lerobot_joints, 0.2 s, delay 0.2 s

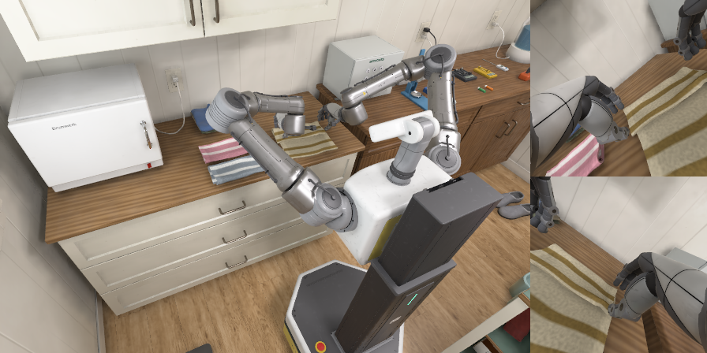R joints 118 58 -107 124 -132 67 -72, 607 -131 534, 35 -1 -94, 94 -3 35, 38, tips 14 23 134, 25 77 135, 6 78 135, -11 78 131. L joints 115 56 -103 119 -133 58 -82, 621 72 539, 34 -7 -94, -92 18 -35, 37, tips 14 -24 134, 25 -77 136, 7 -78 135, -11 -78 131. Torso joints 539. Base. Camera -358 633 1375, 63 -31 -71, -42 -91 3
{"right_j1.pos": 117.7, "right_j2.pos": 58.3, "right_j3.pos": -107.3, "right_j4.pos": 123.8, "right_j5.pos": -132.0, "right_j6.pos": 67.0, "right_j7.pos": -71.9, "right_grip.pos": 36, "right_thumb_x.pos": 14.1, "right_thumb_y.pos": 23.3, "right_thumb_z.pos": 134.0, "right_index_x.pos": 24.5, "right_index_y.pos": 77.1, "right_index_z.pos": 135.4, "right_middle_x.pos": 6.3, "right_middle_y.pos": 77.5, "right_middle_z.pos": 135.1, "right_ring_x.pos": -11.4, "right_ring_y.pos": 77.7, "right_ring_z.pos": 130.9, "left_j1.pos": 114.8, "left_j2.pos": 56.0, "left_j3.pos": -102.5, "left_j4.pos": 119.2, "left_j5.pos": -132.8, "left_j6.pos": 57.6, "left_j7.pos": -81.6, "left_grip.pos": 36, "left_thumb_x.pos": 14.2, "left_thumb_y.pos": -24.1, "left_thumb_z.pos": 134.3, "left_index_x.pos": 25.2, "left_index_y.pos": -77.4, "left_index_z.pos": 135.6, "left_middle_x.pos": 6.7, "left_middle_y.pos": -77.6, "left_middle_z.pos": 135.5, "left_ring_x.pos": -11.3, "left_ring_y.pos": -77.9, "left_ring_z.pos": 131.1, "t1.pos": 539.0, "forward.pos": 0.0, "left.pos": 0.0, "turn_left.pos": 0.0}

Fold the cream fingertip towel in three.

{"right_j1.pos": 120.7, "right_j2.pos": 60.6, "right_j3.pos": -107.1, "right_j4.pos": 125.3, "right_j5.pos": -119.0, "right_j6.pos": 64.8, "right_j7.pos": -78.0, "right_grip.pos": 36, "right_thumb_x.pos": 13.7, "right_thumb_y.pos": 23.1, "right_thumb_z.pos": 133.9, "right_index_x.pos": 24.5, "right_index_y.pos": 77.1, "right_index_z.pos": 135.4, "right_middle_x.pos": 6.5, "right_middle_y.pos": 77.9, "right_middle_z.pos": 135.4, "right_ring_x.pos": -11.4, "right_ring_y.pos": 77.7, "right_ring_z.pos": 130.9, "left_j1.pos": 119.0, "left_j2.pos": 54.5, "left_j3.pos": -103.2, "left_j4.pos": 119.9, "left_j5.pos": -118.6, "left_j6.pos": 59.1, "left_j7.pos": -84.6, "left_grip.pos": 36, "left_thumb_x.pos": 14.1, "left_thumb_y.pos": -24.2, "left_thumb_z.pos": 134.3, "left_index_x.pos": 25.1, "left_index_y.pos": -78.0, "left_index_z.pos": 135.4, "left_middle_x.pos": 6.7, "left_middle_y.pos": -77.1, "left_middle_z.pos": 135.1, "left_ring_x.pos": -11.3, "left_ring_y.pos": -77.9, "left_ring_z.pos": 131.1, "t1.pos": 539.4, "forward.pos": 0.0, "left.pos": 0.1, "turn_left.pos": 0.0}
